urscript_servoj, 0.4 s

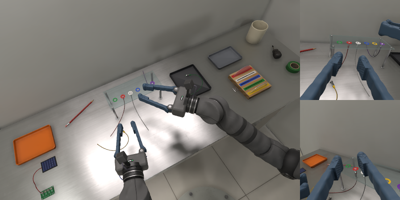R joints 16 0 -35 104 -161 35 -25, 581 146 188, 68 73 -3, 73 -68 0, 30. L joints -13 53 -22 134 -19 -42 -97, 503 252 133, 96 -20 -17, -20 -98 0, 30. Camera 201 249 783, 49 -16 -86, -39 -92 -6
servoj([0.2824, 0.0047, -0.6075, 1.8232, -2.8140, 0.6169, -0.4278]) # right
rq_move(193) # right
servoj([-0.2310, 0.9265, -0.3842, 2.3354, -0.3380, -0.7285, -1.6951]) # left
rq_move(193) # left

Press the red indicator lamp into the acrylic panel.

halt
